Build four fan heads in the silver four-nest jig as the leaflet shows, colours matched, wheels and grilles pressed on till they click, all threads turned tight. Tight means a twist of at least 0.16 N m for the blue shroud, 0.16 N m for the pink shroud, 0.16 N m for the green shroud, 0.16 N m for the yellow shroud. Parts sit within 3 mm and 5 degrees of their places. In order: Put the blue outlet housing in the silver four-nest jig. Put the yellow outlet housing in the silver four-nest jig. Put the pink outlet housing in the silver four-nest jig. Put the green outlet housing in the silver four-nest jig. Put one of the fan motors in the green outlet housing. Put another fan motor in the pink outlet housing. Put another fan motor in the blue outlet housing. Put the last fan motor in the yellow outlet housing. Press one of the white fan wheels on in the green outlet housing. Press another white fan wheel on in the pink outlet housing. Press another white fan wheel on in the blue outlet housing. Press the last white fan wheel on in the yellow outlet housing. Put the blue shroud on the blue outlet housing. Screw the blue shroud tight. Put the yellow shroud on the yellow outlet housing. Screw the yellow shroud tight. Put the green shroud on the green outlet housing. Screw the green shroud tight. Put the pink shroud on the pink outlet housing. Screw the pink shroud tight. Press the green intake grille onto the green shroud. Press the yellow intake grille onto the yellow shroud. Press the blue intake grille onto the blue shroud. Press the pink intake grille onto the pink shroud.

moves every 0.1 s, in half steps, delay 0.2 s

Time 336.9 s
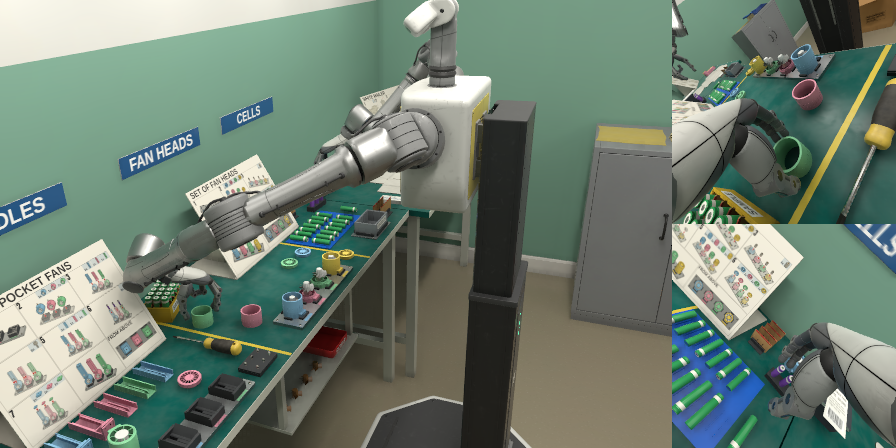C523 R488673773499600500401499513056t513515634i525587636m507587636r489543571e582568760 L402706589501600500421501439062t512488634i525410636m507410635r489457571e443620535

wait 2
Lt501496500i500503500m500503500
Lt501495500i500505500m500505500
Lt501495500m500505500
Lt501496500i500505500m500505500
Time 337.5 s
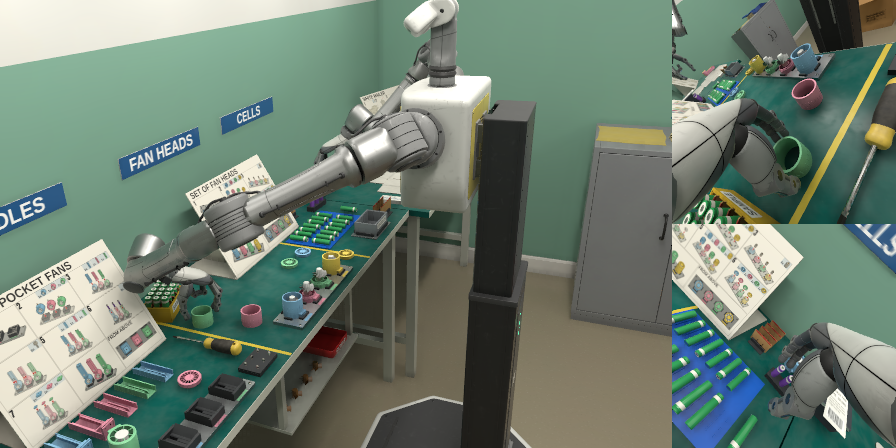C523 R488673773499600500401499513056t513515634i525587636m507587636r489543571e582568760 L402706589500600500421500439061t512488634i525411636m507410635r489457571e443619535

Lt501496500i500505500m500505500
Lt500501500i500505500m500505500
Lt500498500i500501500m500501500
Lt501492499i500502499m500502499r500500499
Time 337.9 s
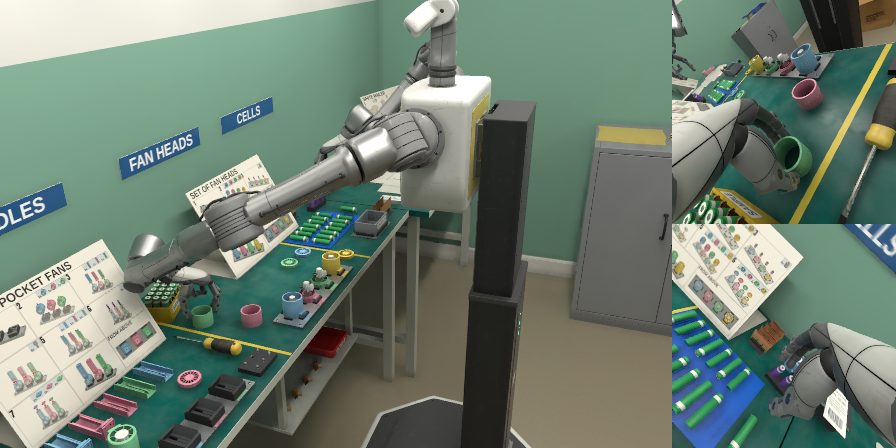C523 R488673773499600500401499513056t513515634i525587636m507587636r489543571e582568760 L402706589500600500421500439050t513483634i525417636m507417635r489457571e443619535

Lt501485498i500504499m500503499r500500497
Lt501484498i499506499m500505499
L503488498t501485498i499509499m500507498r500500497
L504468499t501486498m500508498r500500497
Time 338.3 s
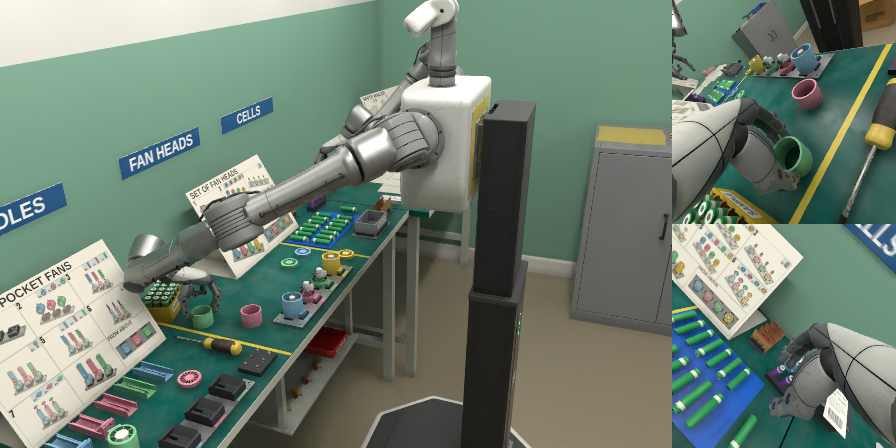C523 R488673773499600500401499513056t513515634i525587636m507587636r489543571e582568760 L402706589500600500421500439048t513481634i526417635m507417635r489457569e443619535

L518448507501494502500t501486498r500500497
L543436520500488500500t501486498r500499497
L568440533502486499500t501486498r500499497
L588456546502484499500t501486498m500507499r500499497
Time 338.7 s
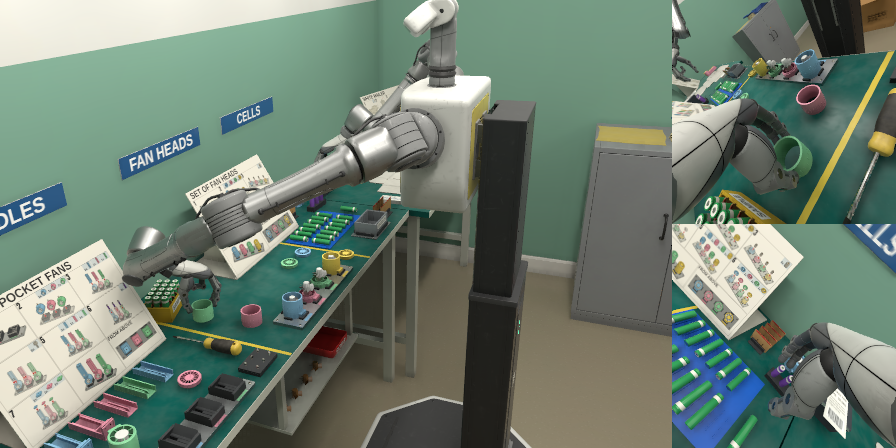C523 R488673773499600500401499513056t513515634i525587636m507587636r489543571e582568760 L403700590500600500422500437047t513481634i526417635m507418635r489457566e443615530

L599470553502484499500t501485498r500499497
L601480556502484499500t501485498
L603486555500482497500t501485498r500499499
L604488556502482496500t501485498r500498499
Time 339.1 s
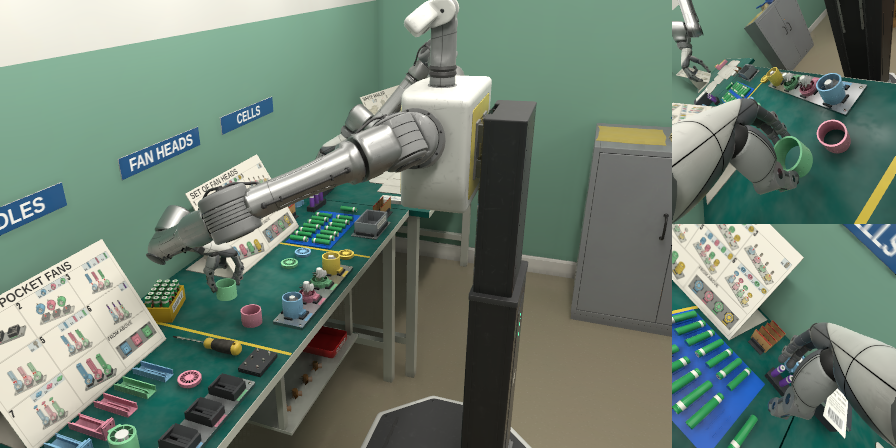C523 R488673773499600500401499513056t513515634i525587636m507587636r489543571e582568760 L423689601499600499431499428047t513481634i526418635m507418635r489455561e445607518

L604490556503484498500t501485498
L604492556502484499500t501485498
L606494555502484499500t501485498
L606494555502484499500t501485497
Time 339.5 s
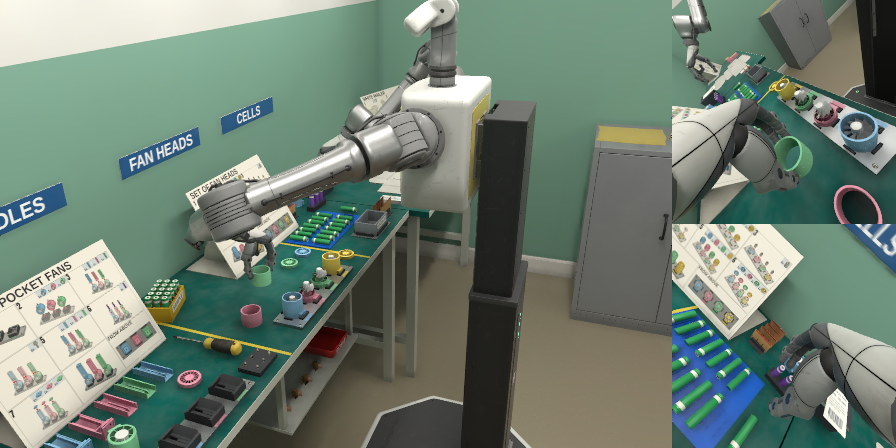C523 R488673773499600500401499513056t513515634i525587636m507587636r489543571e582568760 L443687612500600499439499420047t513482634i526418635m507418635r489453560e445606518

L603492555502484499500t501485497
L599494553502484499500t501485498e478492563
L585498545502486499500t501485498
L564502534502492499500t501485498
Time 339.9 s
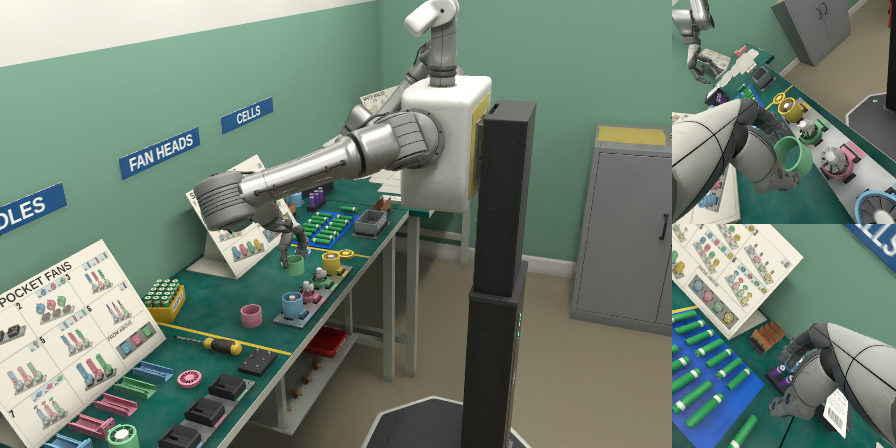C523 R488673773499600500401499513056t513515634i525587636m507587636r489543571e582568760 L465686625500600499450499413047t513481634i526418635m507418635r489453560e440603527

L540502519502496499500t501485498
Lt501485498
Lt501485498
L502498496t501485498
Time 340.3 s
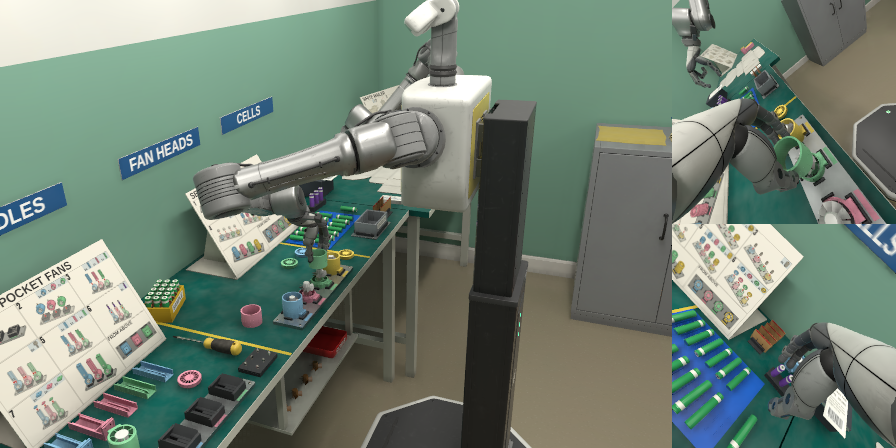C523 R488673773499600500401499513056t513515634i525587636m507587636r489543571e582568760 L479687633500600500456500410047t513481634i526418635m507418635r489453560e438603538

Lt501485498
L502504499t501485498
L500512500t501485498
L499518498t501485498
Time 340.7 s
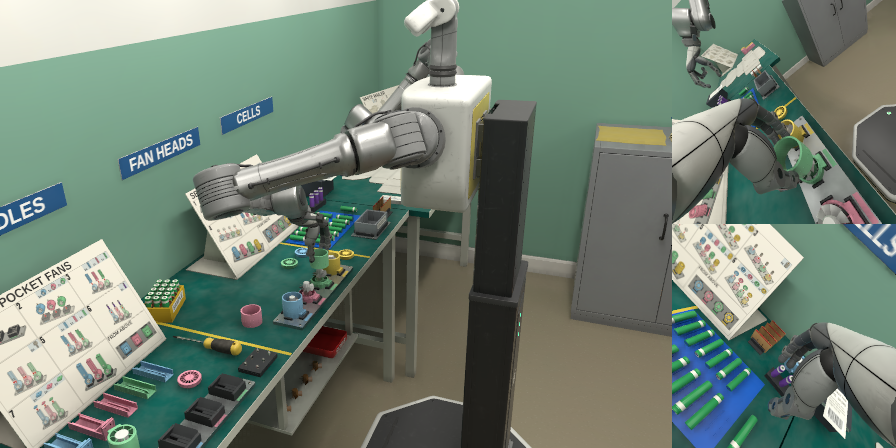C523 R488673773499600500401499513056t513515634i525587636m507587636r489543571e582568760 L479687633500600500456500410047t513482634i526418635m507418635r489453560e438603538

L500520497t501485497
L503524498t501485497
L503526498t501485498
L502526499t501485498e502514509
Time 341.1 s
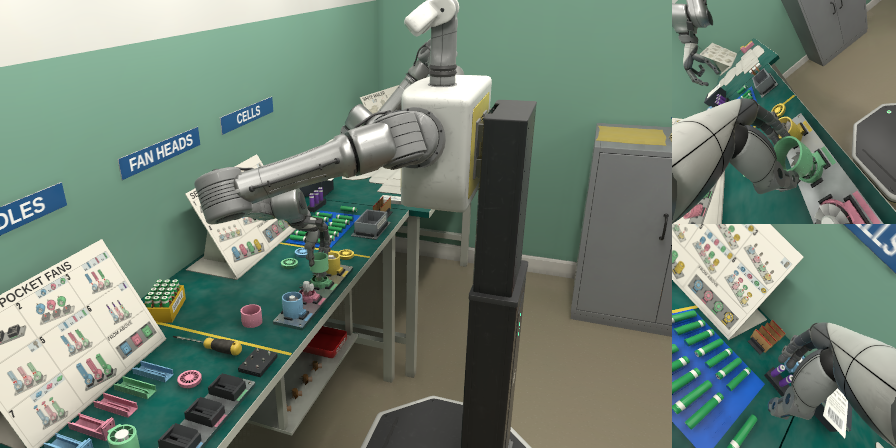C523 R488673773499600500401499513056t513515634i525587636m507587636r489543571e582568761 L479690633500600500456500410047t513481634i526418635m507418635r489453560e438606538

L500524497t501485498
L500522497t501485498
L503516498t501485498
L503510498501500502500t501485498
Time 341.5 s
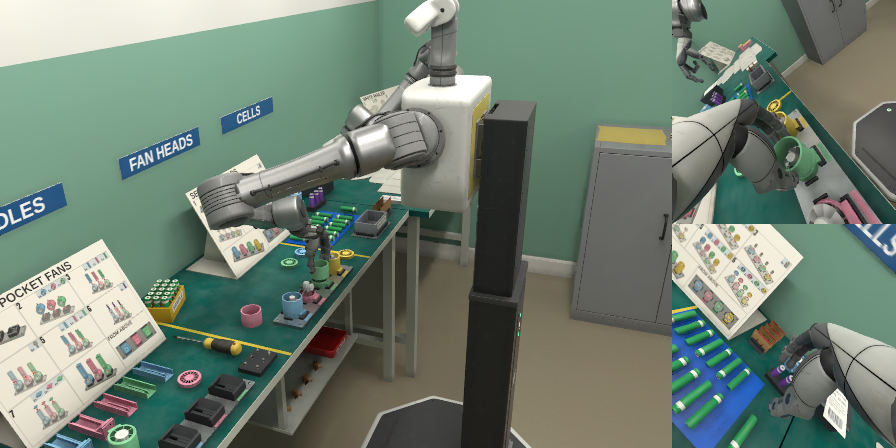C523 R488673773499600500401499513056t513515634i525587636m507587636r489543571e582568761 L479696633500600500456500410047t513481634i526418635m507418635r489453560e439609539

Lt501485498
Lt501485497
Lt501485497
Lt501485498
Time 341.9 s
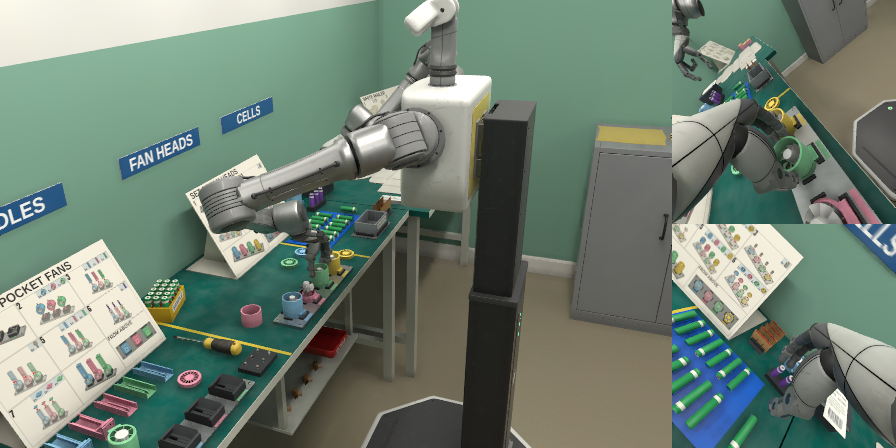C523 R488673773499600500401499513056t513515634i525587636m507587636r489543571e582568761 L479699633500600500456500410047t513482634i526418635m507418635r489453560e439611539

L502502496500514500500t501485498
L502502499500540500500t501485498
L502502499498566501500t501485498
L502504499500590500500t501485498
L503504498500604500500t501485498
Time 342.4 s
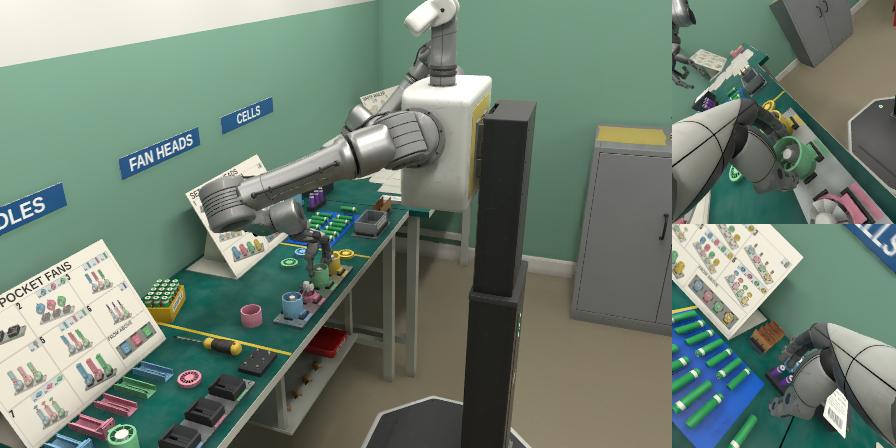C523 R488673773499600500401499513056t513515634i525587636m507587636r489543571e582568761 L479699633499600500439500421047t513482634i526418635m507418635r489453560e439613542

L503504498500610500500t501485498
L503504498500612500500t501485498
L502502499498614501500t501485498
L502502499498614501500t501485498
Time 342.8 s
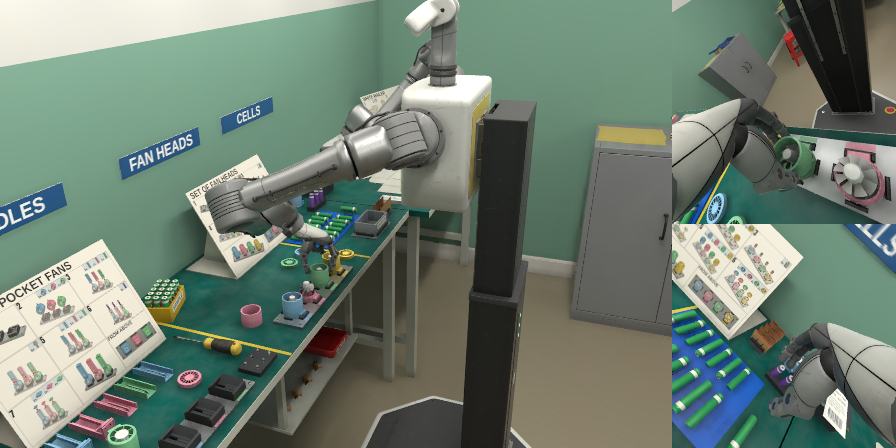C523 R488673773499600500401499513056t513515634i525587636m507587636r489543571e582568760 L479699633500600501403500476047t513482634i526418635m506419635r489453560e439617554

L503502498498612501500t501485498
L503502498497612502500t501485498
L503504498498612504500t501485498
L502502496500614503500t501485497
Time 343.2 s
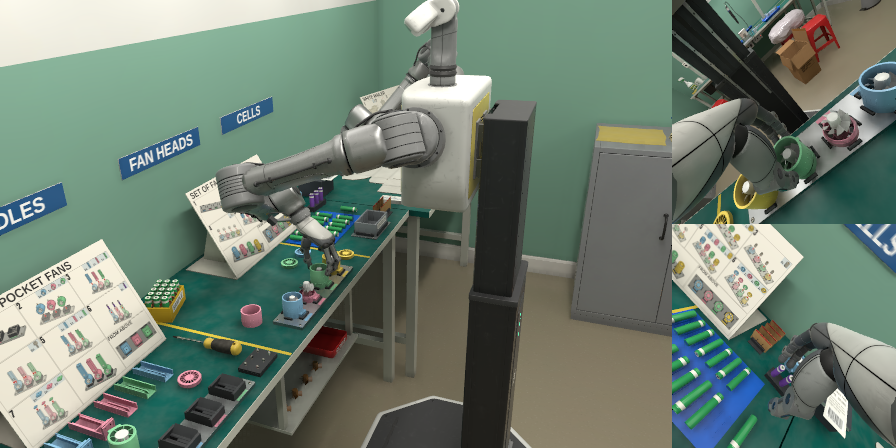C523 R488673773499600500401499513056t513515634i525587636m507587636r489543571e582568760 L480699633501600502424500565047t513482634i526418635m507419635r489453560e441612583

L500502497498614501500t501485497
L500502497497612502500t501485498
L500502497500612503500t500485498
L500502497501614502500t500485498
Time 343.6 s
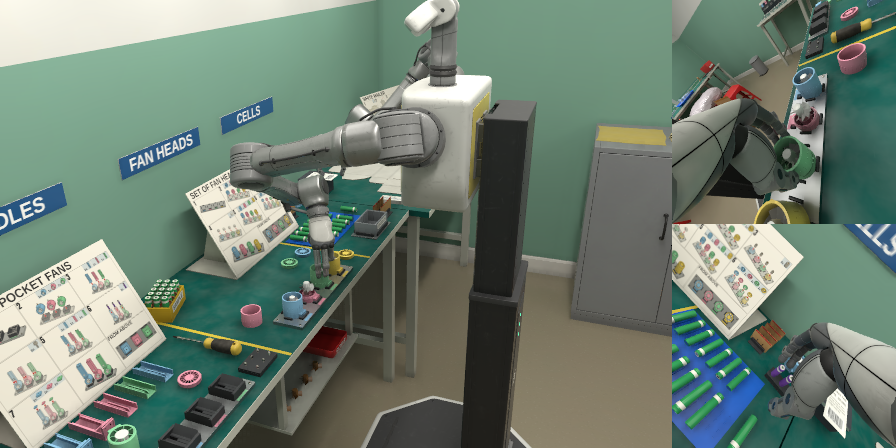C523 R488673773499600500401499513056t513515634i525587636m507587636r489543571e582568760 L480699633501600501488499599047t513482634i526418635m507419635r489453560e445607596

L500502497500614503500t500485498
L500502497500612503500t500485498
L500502497500612500500t500485498e514464527
L500502497500604500500t500485498e494484495
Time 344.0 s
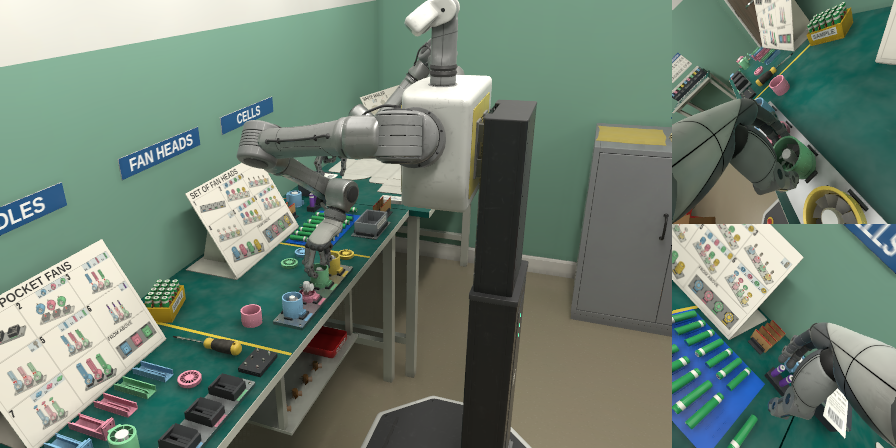C523 R488673773499600500401499513056t513515634i525587636m507587636r489543571e582568760 L480699633500600500575500567047t513482634i526418635m506419635r489453560e450594611

L500502497500584500500t500485498e485500477
L502502499501556502500t500485498e486510475
L503502498501526502500t500485498
L503502498500508500500t500485498
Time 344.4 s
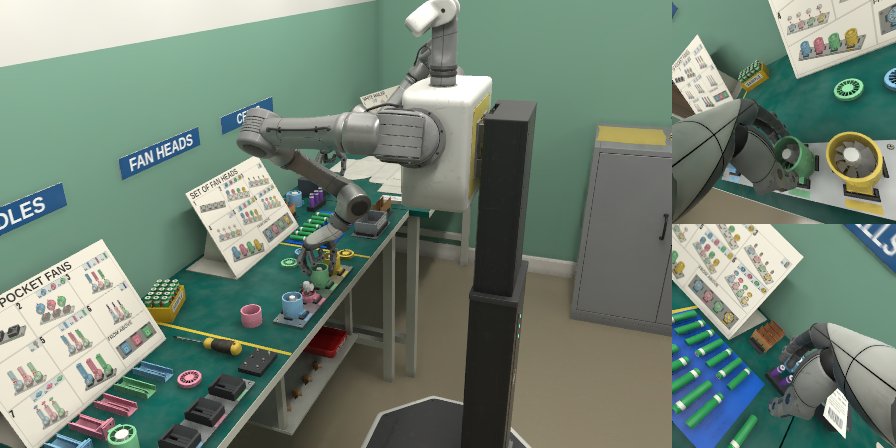C523 R488673773499600500401499513056t513515634i525587636m507587636r489543571e582568760 L479699633500600499600500504047t513482634i526418635m506419635r489453560e448592608

Lt500485498
Lt500485498
L502502499t500492499i499504500m500504499
Lt500499500i500501500m500501500
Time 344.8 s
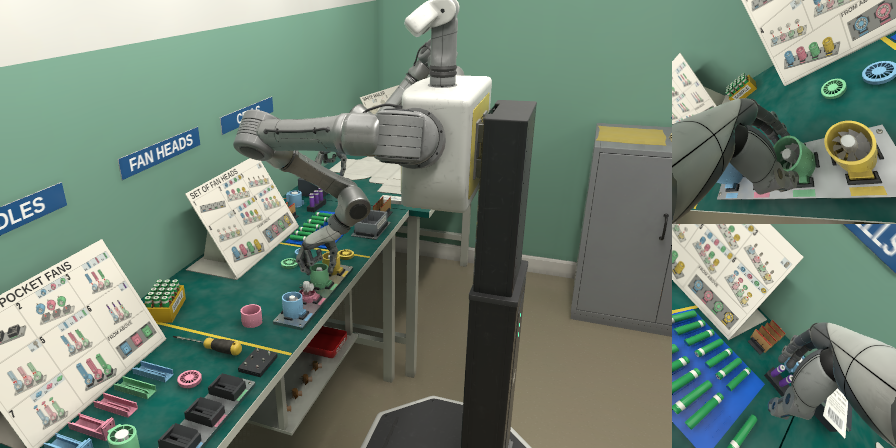C523 R488673773499600500401499513056t513515634i525587636m507587636r489543571e582568760 L479699633500600499600500497047t513481634i526418635m506418635r489453560e448592608

L502500499502488499500t500501500i500499500m500499500
L502500499503464500500
L502502499501436502500t500501500i500499500m500499500
L502500499500410500500i500499500m500499500
L502498499500394500500t499504500i500495500m500496500
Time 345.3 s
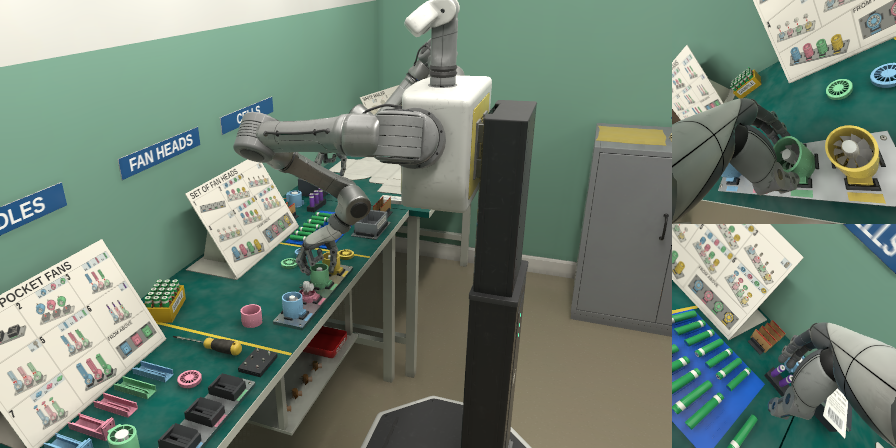C523 R488673773499600500401499513056t513515634i525587636m507587636r489543571e582568760 L479699633500600500599500516051t513483634i526416635m506417635r489453560e448597606

L502498499500388500500i500496500m500496500
L500498497500388500500t500502500e496534475
L499498498502390499500r500502505
L500498500502388499500r500503507
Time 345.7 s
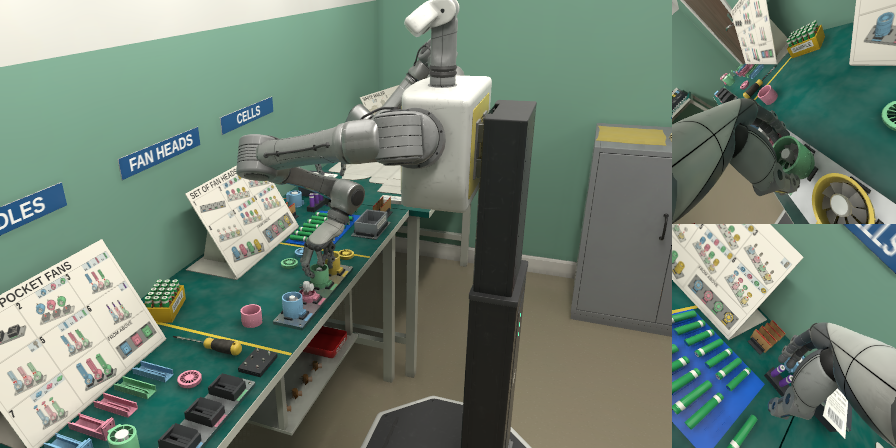C523 R488673773499600500401499513056t513515634i525587636m507587636r489543571e582568760 L480699633500600500566500575057t513486634i526412635m506413635r489453560e447607602

L500500497500388500500r500503507
L499500496500390500500r500501505
L499500496502390499500r500500504
L499498496502388499500r500500503
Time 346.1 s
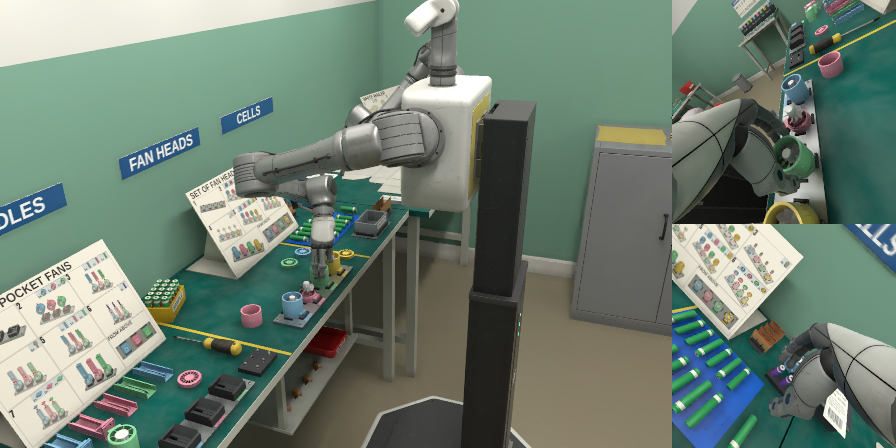C523 R488673773499600500401499513056t513515634i525587636m507587636r489543571e582568760 L480699633499600500487500599059t512487634i526412635m506412635r489456567e446615592

L500498497502388499500
L500500497503388500500
L499500496503388500500e505536388
L499498496502388499500
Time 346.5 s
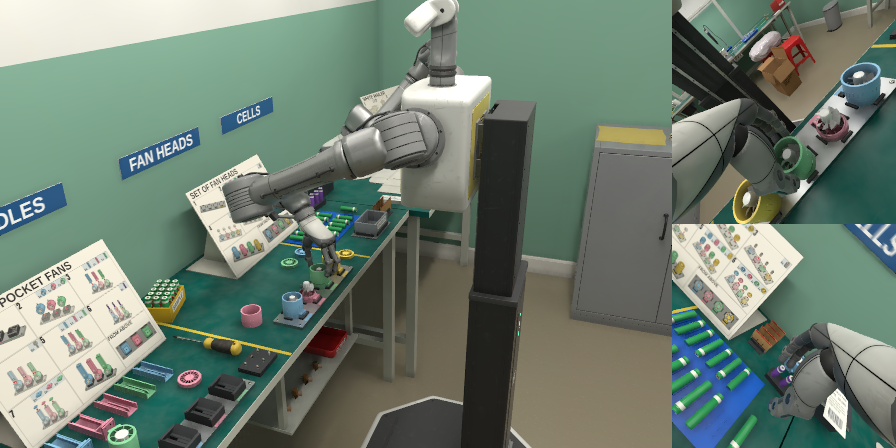C523 R488673773499600500401499513056t513515634i525587636m507587636r489543571e582568760 L480699633500600499417500556059t512487634i526412635m506412635r489456571e443623574

L500498497502388499500
L500498497503388500500
L500498497504388502500
L500498497503398500500
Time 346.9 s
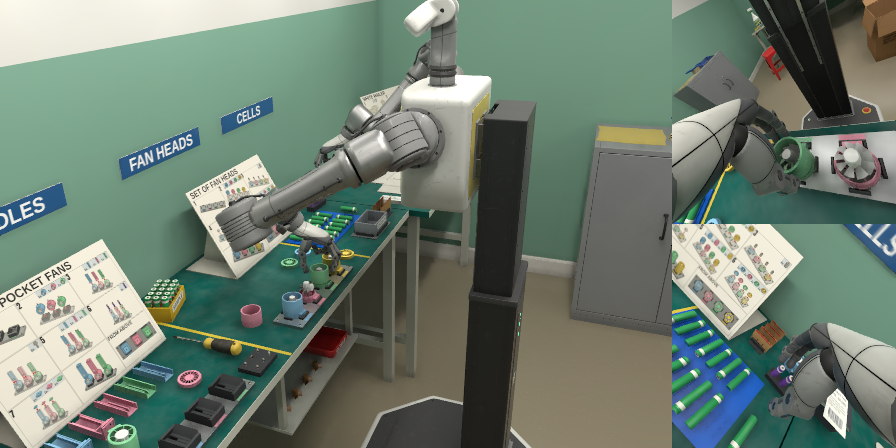C523 R488673773499600500401499513056t513515634i525587636m507587636r489543571e582568760 L480699633500600498403500475059t512487634i526412635m506412635r489456571e445629550

L502496499504416499500
L502496499504444499500
L503496498503474500500
hold
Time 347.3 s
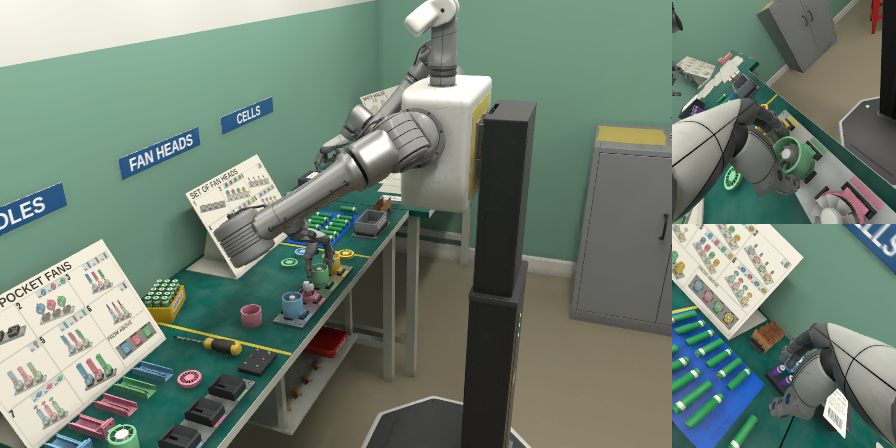C523 R488673773499600500401499513056t513515634i525587636m507587636r489543571e582568760 L479699633501600499447499415059t512487634i526412635m506412635r489456571e447628533

hold
hold
hold
hold
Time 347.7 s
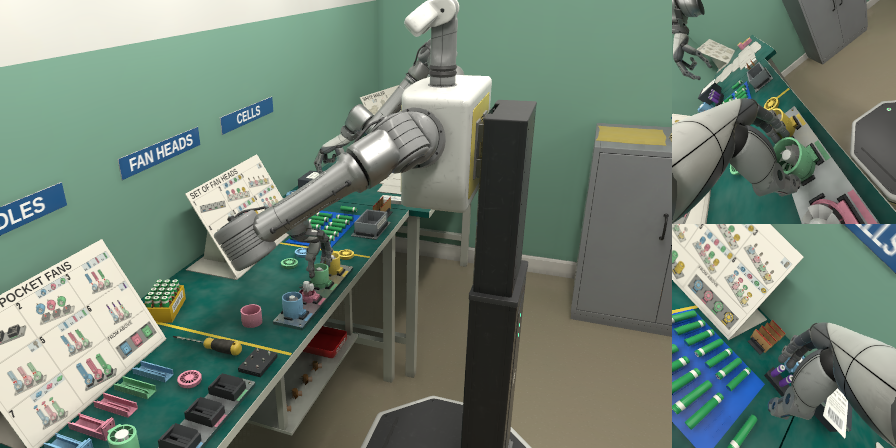C523 R488673773499600500401499513056t513515634i525587636m507587636r489543571e582568760 L480699633501600500457500410059t512487634i526412635m506412635r489456571e448628531

L502500496
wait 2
L500498497
hold
Lt500498500i500501500m500501500
Lt501495500i500505500m500505500
hold
Lt501496500i500505500m500505500
Lt500501500i500505500m500505500
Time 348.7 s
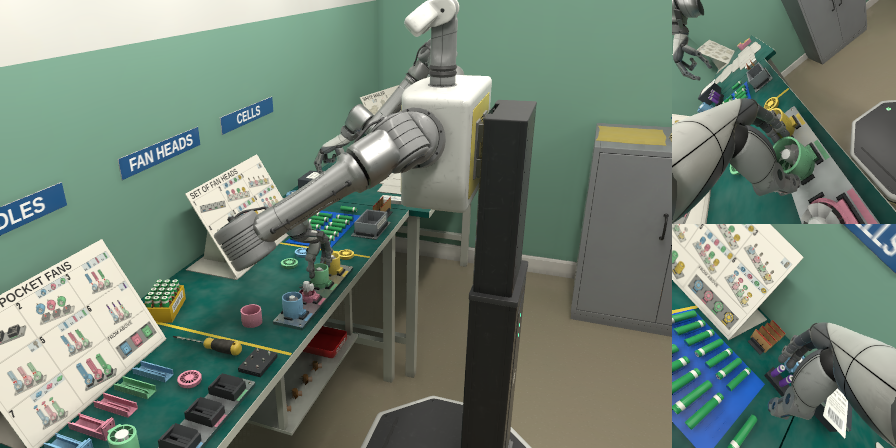C523 R488673773499600500401499513056t513515634i525587636m507587636r489543571e582568760 L479699633501600500456500410055t513485634i526414635m506414635r489456571e448628531

Lt499500500i500501500m500501500
Lt500494499i499502499m500502499r500500499
Lt501487498i499504499m500504498r500500497
L500500497500504500500t501484498i499506499m500506498
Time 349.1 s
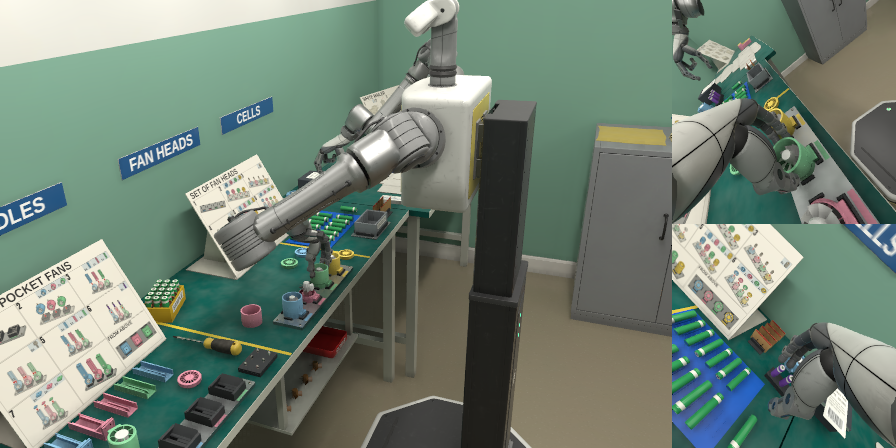C523 R488673773499600500401499513056t513515634i525587636m507587636r489543571e582568760 L479699633501600500456500410051t513484634i526418636m506417636r489456571e448628531

L500500497500524500500t501486498r500500497
L502500496500550500500t501486498i500508499m500507499r500500497
L500502497500578500500t501486498r500500497
L500502497500600500500t500486498r500500497
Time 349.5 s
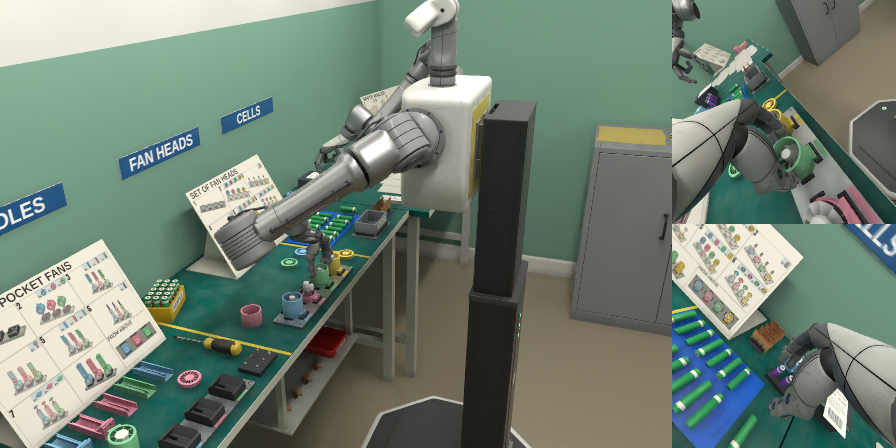C523 R488673773499600500401499513056t513515634i525587636m507587636r489543571e582568760 L479699633501600500450500414048t513481634i525417635m506418635r489456568e448628532

L500504497500610500500t500486498i499508499r500499497
L500504497500612500500t500486498r500499497
L499504496498612501500t500486498r500499497
L499504496498612501500t500486498r500499498
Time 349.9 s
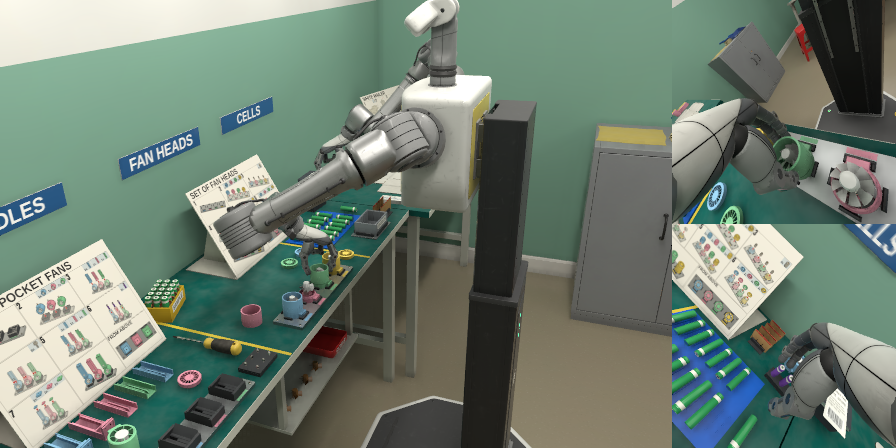C523 R488673773499600500401499513056t513515634i525587636m507587636r489543571e582568760 L479699633500600500406500466047t513481634i526418635m506418635r489456564e445628546

L500504497497612502500t500486498
L500504497497612502500t500486498r500498499
L499502496498612504500t500486498
L499502496500612503500t500486498
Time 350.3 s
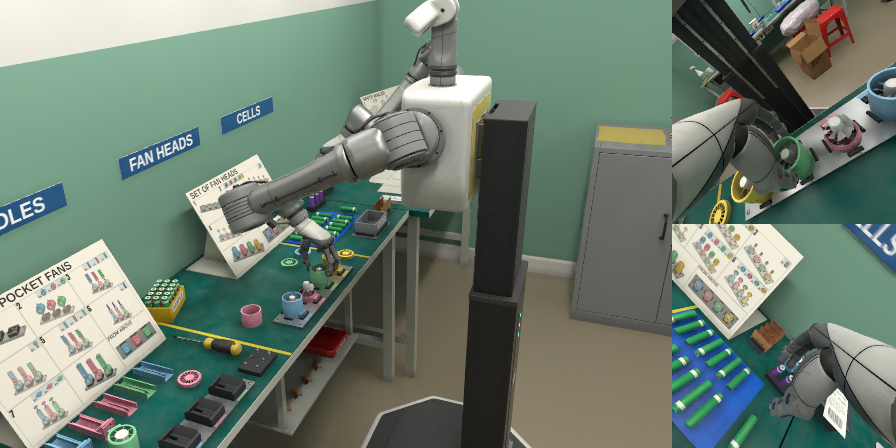C523 R488673773499600500401499513056t513515634i525587636m507587636r489543571e582568760 L479700633501600501412500548047t513481634i526418635m506418635r489455561e443624570

L499504498500612503500t500486498
L499504498498612504500t500486498
L499502498500612503500t500486498
L499502498500612503500t500486498
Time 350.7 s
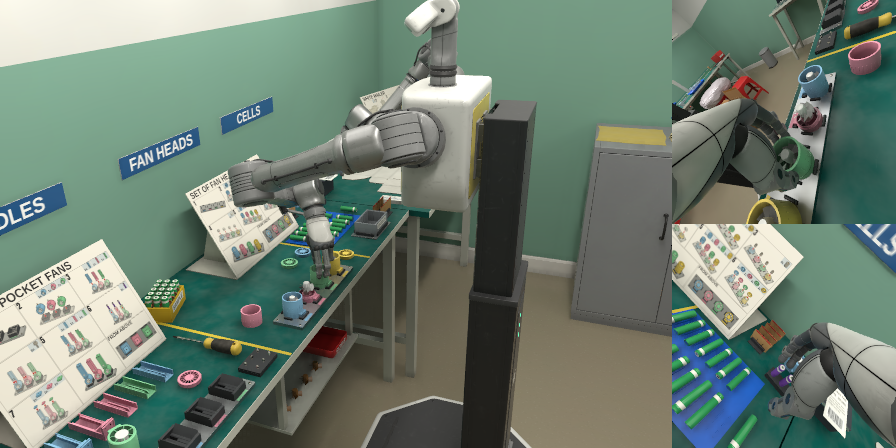C523 R488673773499600500401499513056t513515634i525587636m507587636r489543571e582568760 L479700633501600501478499598047t513481634i526418635m506418635r489453560e445616589

L499504498500612503500t500486498
L500504497500612503500t500485498
L502502499501612502500t500485498
L502502499501610502500t500485498
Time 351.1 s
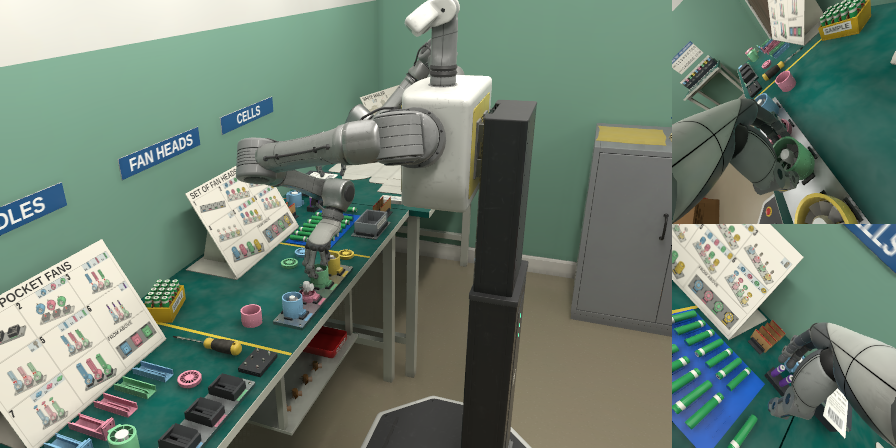C523 R488673773499600500401499513056t513515634i525587636m507587636r489543571e582568760 L479700633500600500567500574047t513482634i526418635m506418635r489453560e448602604

L502502499501594502500t500485498
L502502499500572500500t500485498e497472502
L502502499500540500500t500485498
Lt500485498
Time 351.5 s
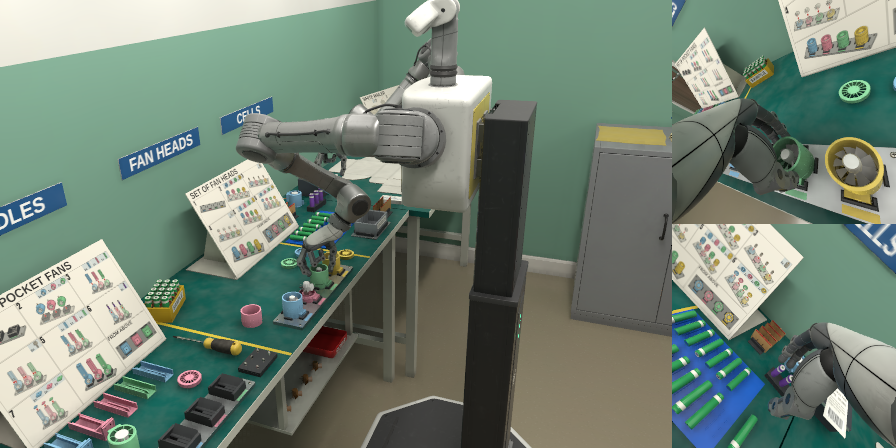C523 R488673773499600500401499513056t513515634i525587636m507587636r489543571e582568760 L479700633500600500600500508047t513482634i526418635m506418635r489453560e448592609

Lt500485498
Lt500485498
Lt500488499i500505500m500505499
Lt500495500i500502500m500502500
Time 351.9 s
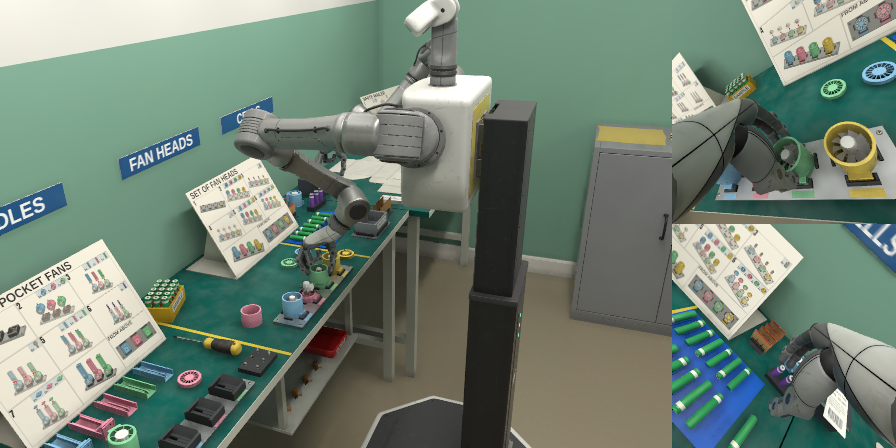C523 R488673773499600500401499513056t513515634i525587636m507587636r489543571e582568760 L479700633500600500600500497047t513482634i526418635m506418635r489453560e448592608

L502500499502498499500t500501500i499500500m500499500
L502500499503478500500i500499500
L500502497503450500500t500501500m500499500
L502500499502420499500i500499500m500499500
L502498499500398500500t500502500i500497500m500498500
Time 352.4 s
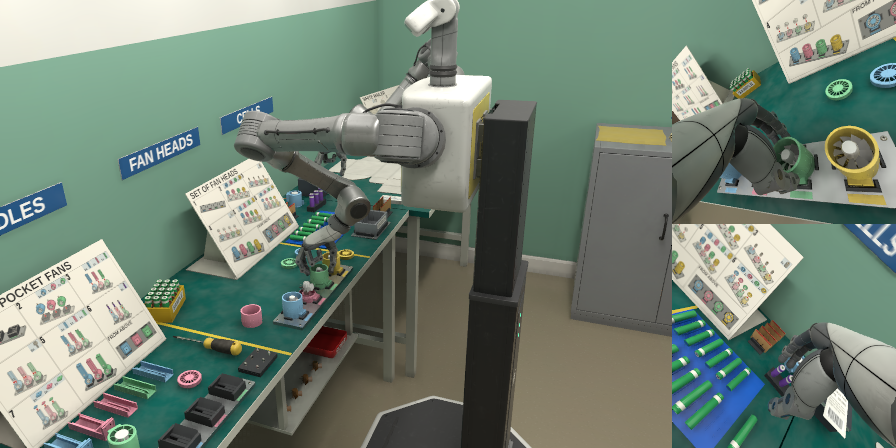C523 R488673773499600500401499513056t513515634i525587636m507587636r489543571e582568760 L479700633500600501599500515051t513484634i526417635m506417635r489453560e448595607

L502498496500390500500t500503500i500496500m500496500
L502498496500390500500m500497500e497552470
L500498497500388500500t500501500i500498500m500498500r500502504e495532474
L500498497500388500500m500499500r500503507
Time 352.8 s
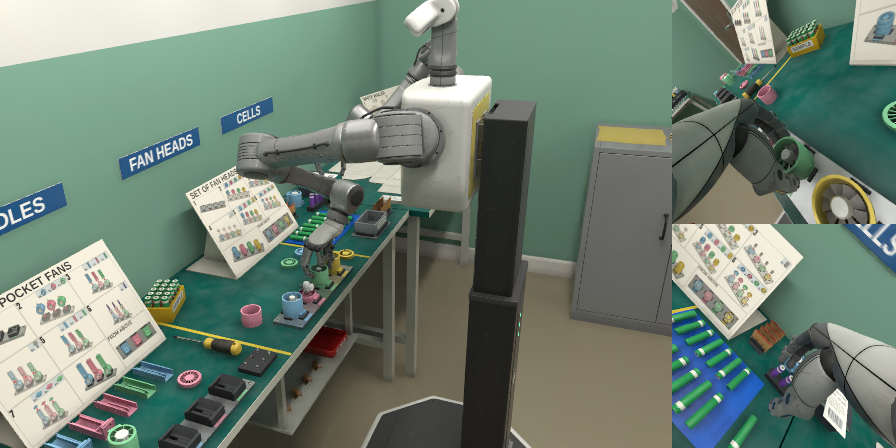C523 R488673773499600500401499513056t513515634i525587636m507587636r489543571e582568760 L479699633500600500566500575056t513486634i526414635m506414635r489453560e447604603

L500498500503388500500i500499500r500503507
L499500498503388500500r500501506
L499500496502388499500r500500504
L499500496502390499500
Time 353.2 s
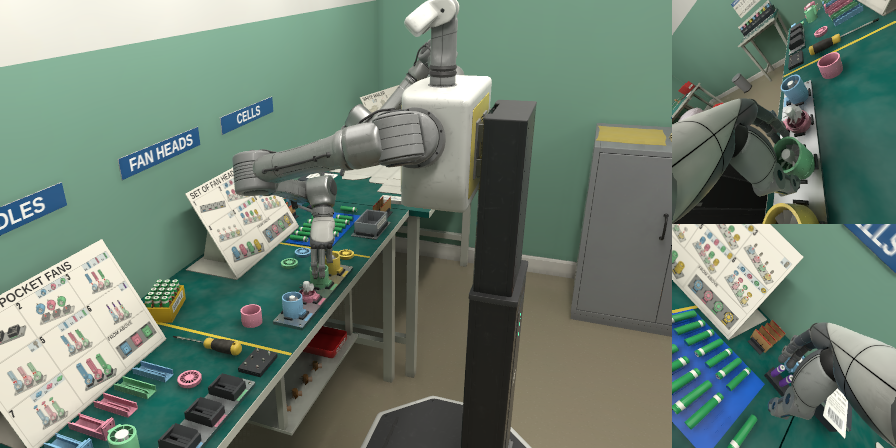C523 R488673773499600500401499513056t513515634i525587636m507587636r489543571e582568760 L479699633499600500487500599058t512487634i526412635m506412635r489456568e446613594

L500500497500390500500
L500500497500388500500r500500501e499546397
L499500496503388500500
L499502496503388500500
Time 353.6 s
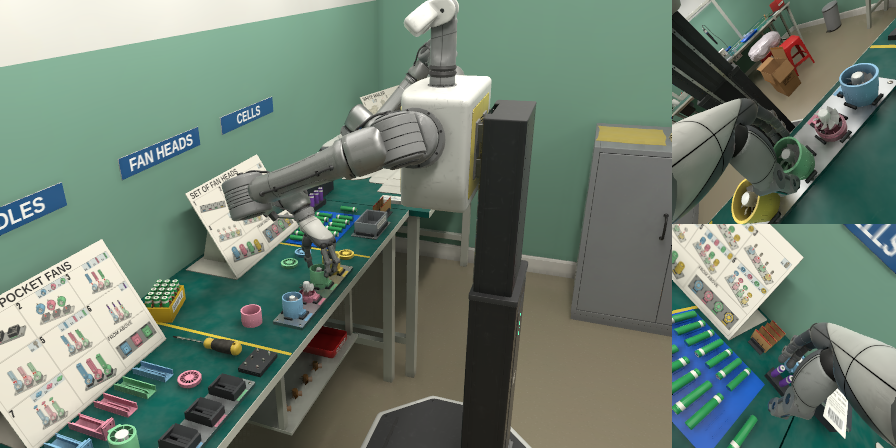C523 R488673773499600500401499513056t513515634i525587636m507587636r489543571e582568760 L479699633499600498412500547058t512487634i526412635m506412635r489456571e443624571

L500500497503388500500
L500498497503388500500
L500498497503388500500
L502498496503390500500
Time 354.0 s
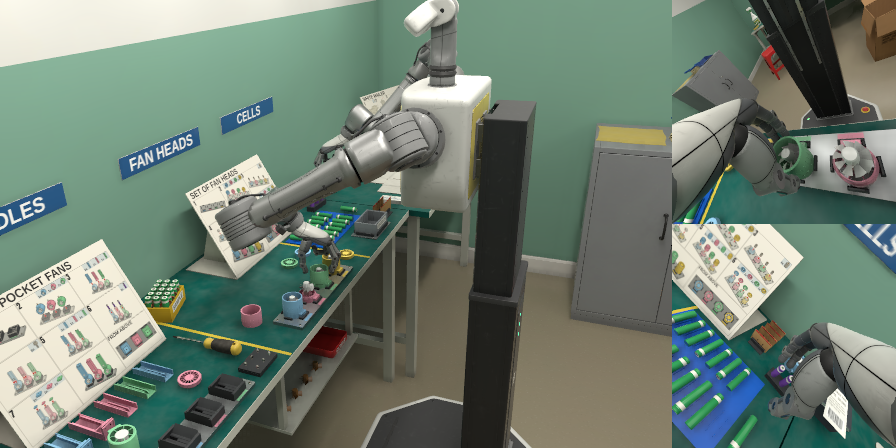C523 R488673773499600500401499513056t513515634i525587636m507587636r489543571e582568760 L479699633500600498406499465058t512487634i526412635m506412635r489456571e445628547

L502498496504406499500
L503496498504428499500
L502496499504460499500
L502498499503486500500
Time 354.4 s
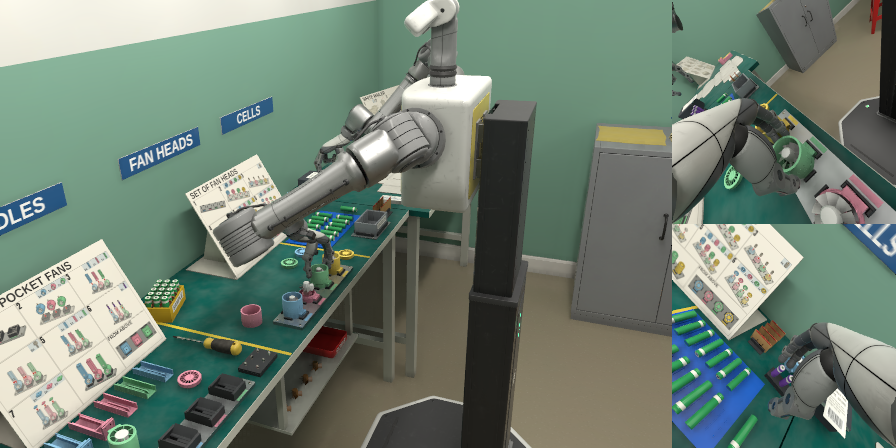C523 R488673773499600500401499513056t513515634i525587636m507587636r489543571e582568760 L479699633501600498451499413058t512487634i526412635m506412635r489456571e447627532

hold
hold
Lt500498500i500501500m500501500
Lt501495500i500505500m500505500
hold
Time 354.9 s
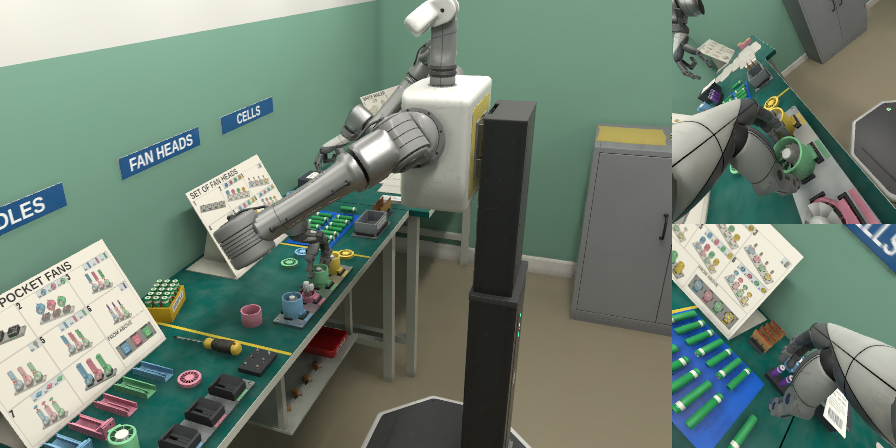C523 R488673773499600500401499513056t513515634i525587636m507587636r489543571e582568760 L479699633501600500457500410058t512487634i526412635m506412635r489456571e448628531

Lt501495500i500505500m500505500
Lt501496500i500501500m500505500
Lt500498500i500501500m500501500
Lt501488498i499506499m500505498r500500498
Lt502478496i499511498m500510497r500500497
